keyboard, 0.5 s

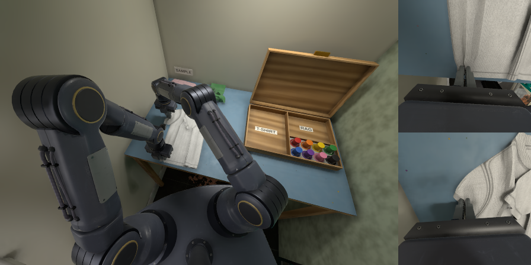R -179 691 563, -1 100 1, 96 1 -26, 4. L -176 691 299, 0 100 0, 97 0 -26, 4. Base. Head -15 57. Camera 706, 0 84 54, 100 0 0

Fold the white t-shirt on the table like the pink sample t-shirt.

R> d6 r20 s1 x1 L> d2 r8 s1 x1
